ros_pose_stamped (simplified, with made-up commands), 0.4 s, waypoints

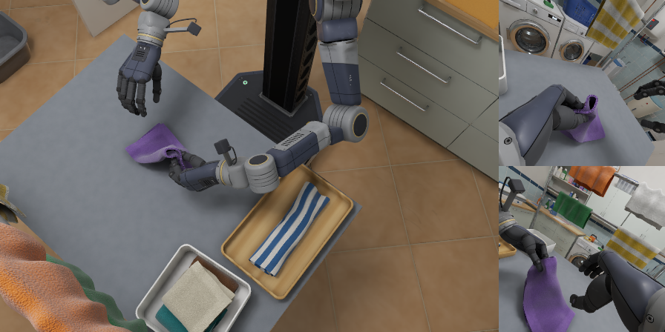R 503 -13 205, 41 27 -87, 86 21 47, 50, tips 15 15 124, 21 80 125, 4 80 125, -12 80 122, -28 82 109. L 542 105 136, -27 -86 -44, -96 21 19, 2, tips 14 -45 125, 20 -59 128, 4 -63 126, -13 -68 122, -28 -75 109. Base. Camera 766 494 1099, -30 -23 -93, -61 79 0
right_pose: {position: {x: 0.5027, y: -0.0126, z: 0.2050}, orientation: {x: 0.581, y: 0.773, z: 0.241, w: 0.085}}
right_gripper: {position: 0.0502}
right_thumb: {thumb_x: 0.0151, thumb_y: 0.0145, thumb_z: 0.1241}
right_index: {index_x: 0.0210, index_y: 0.0798, index_z: 0.1254}
right_middle: {middle_x: 0.0037, middle_y: 0.0796, middle_z: 0.1253}
right_ring: {ring_x: -0.0122, ring_y: 0.0796, ring_z: 0.1218}
right_little: {little_x: -0.0277, little_y: 0.0818, little_z: 0.1091}
left_pose: {position: {x: 0.5420, y: 0.1054, z: 0.1363}, orientation: {x: 0.570, y: -0.626, z: 0.267, w: 0.460}}
left_gripper: {position: 0.0015}
left_thumb: {thumb_x: 0.0143, thumb_y: -0.0445, thumb_z: 0.1248}
left_index: {index_x: 0.0204, index_y: -0.0587, index_z: 0.1275}
left_middle: {middle_x: 0.0040, middle_y: -0.0634, middle_z: 0.1261}
left_ring: {ring_x: -0.0127, ring_y: -0.0678, ring_z: 0.1219}
left_little: {little_x: -0.0278, little_y: -0.0753, little_z: 0.1091}
base: {forward: 0.0000, left: 0.0000, turn_left: 0.000}

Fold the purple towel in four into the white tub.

right_pose: {position: {x: 0.4955, y: -0.0595, z: 0.2030}, orientation: {x: 0.531, y: 0.809, z: 0.241, w: 0.077}}
right_gripper: {position: 0.0501}
right_thumb: {thumb_x: 0.0149, thumb_y: 0.0140, thumb_z: 0.1238}
right_middle: {middle_x: 0.0042, middle_y: 0.0798, middle_z: 0.1258}
right_little: {little_x: -0.0277, little_y: 0.0820, little_z: 0.1091}
left_pose: {position: {x: 0.5440, y: 0.1124, z: 0.1696}, orientation: {x: 0.594, y: -0.675, z: 0.281, w: 0.336}}
left_gripper: {position: 0.0000}
left_thumb: {thumb_x: 0.0194, thumb_y: -0.0805, thumb_z: 0.1055}
left_index: {index_x: 0.0193, index_y: -0.0322, index_z: 0.1163}
left_middle: {middle_x: 0.0036, middle_y: -0.0615, middle_z: 0.1261}
left_ring: {ring_x: -0.0127, ring_y: -0.0679, ring_z: 0.1220}
left_little: {little_x: -0.0277, little_y: -0.0753, little_z: 0.1091}
base: {forward: -0.0001, left: 0.0002, turn_left: 0.000}
